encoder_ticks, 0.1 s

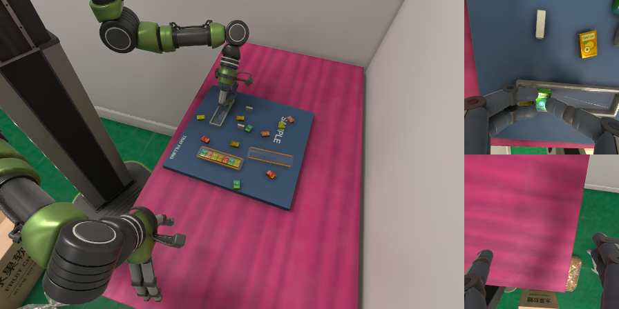R joints -5 32 68 39 -109 66, 647 -95 149, 15 7 -99, 58 -81 3, 126, tips 0 -75 146, 12 74 147, -12 74 147. L joints 44 0 94 38 -108 73, 379 423 36, 0 0 -100, 34 -94 0, 8, tips 0 13 129, 12 -12 131, -12 -12 131. Torso joints 837. Base. Camera 833 -123 716, -35 46 -82, 76 65 4
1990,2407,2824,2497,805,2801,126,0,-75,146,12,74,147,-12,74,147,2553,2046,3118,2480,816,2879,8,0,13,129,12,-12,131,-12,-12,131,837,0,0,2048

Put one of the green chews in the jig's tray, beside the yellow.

1990,2407,2823,2497,805,2801,126,0,-75,146,12,74,147,-12,74,147,2555,2048,3110,2478,818,2875,0,0,8,127,12,-8,129,-12,-8,128,837,0,0,2048
